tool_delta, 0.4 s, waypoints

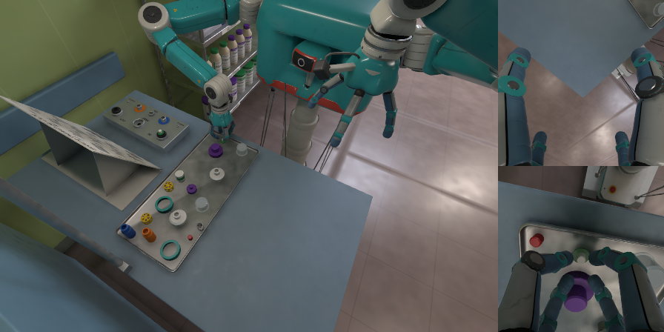R -80 678 648, 1 100 0, 44 -1 -90, 28, tips 0 -21 123, 20 0 123, 0 21 123, -20 0 123. L 198 299 339, 0 100 0, -85 1 52, 126, tips 0 73 123, 73 0 123, 0 -73 123, -73 0 123. Base. Camera 1578, 3 81 59, 100 -3 0

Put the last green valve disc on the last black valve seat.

R500500524499499502501t500500500i500500500m500500500r500500500 L500500500t500500500 B500500500
